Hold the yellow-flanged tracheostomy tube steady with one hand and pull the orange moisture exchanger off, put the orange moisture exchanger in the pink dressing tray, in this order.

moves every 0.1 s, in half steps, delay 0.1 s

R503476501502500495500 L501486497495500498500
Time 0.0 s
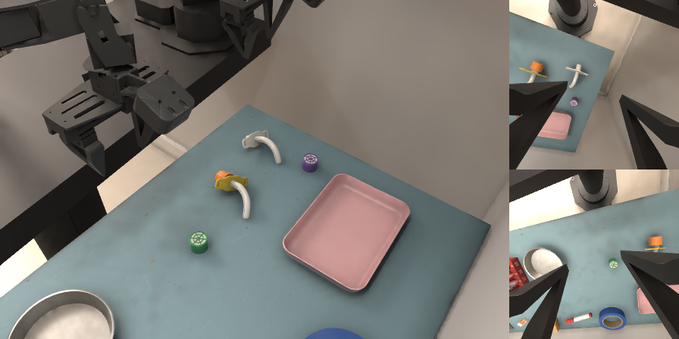C546 R459602352498600499555502584066 L502596411499600502556499583066

R510484502506502493500 L497488493491500495500
R522498506511506491500 L487494484485502491500
R540512511520508485500 L473504472476504484500
R556524515529512481500 L461512460466506478500
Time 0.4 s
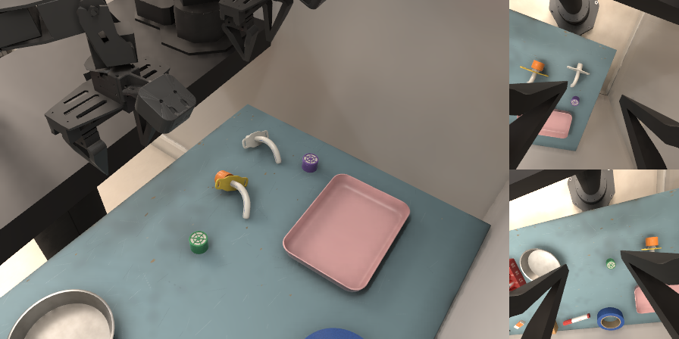C546 R460602353500600502555498583066 L502597410501600499556500583066

R568530516534514477500 L453518451460508474500
R576528520537516475500 L452522444458508473500
R579526522537516475500 L453524442458508473500
R579526522537514475500 L456528443458508473500
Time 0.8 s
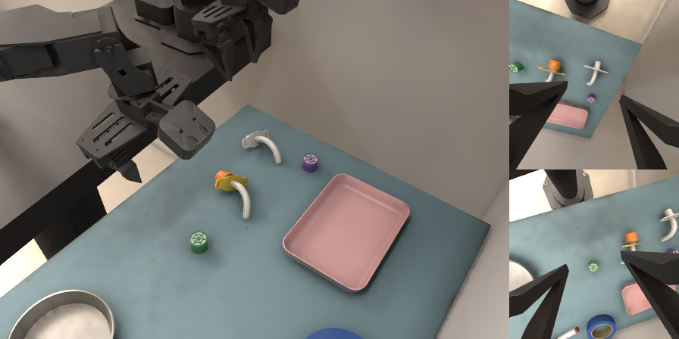C546 R470608356511598518559479578066 L495603402514597482559507581066

R579526522538514473500 L456532443459510472500
R579526522538514473500 L454536444459510472500
R579526522538514473500 L457540445461512471500
R578528523538514473500 L457548447462512473500
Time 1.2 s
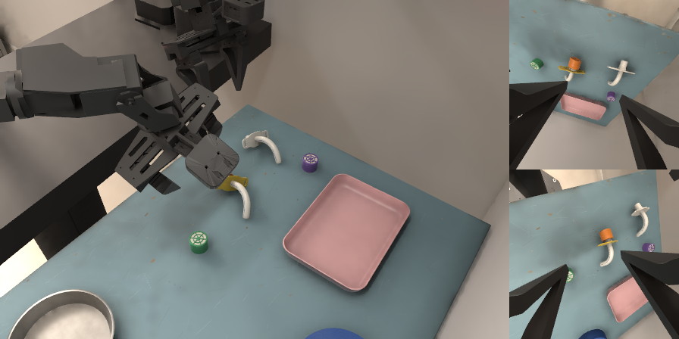C546 R483615361527589537560454566066 L488611393528587460563515576066

R569526523535514476500 L463548450465512474500
R558524518532514478500 L473542457470514476500
R545518513525512483500 L480532465476514480500
R533510510520508485500 L485524471482512484500
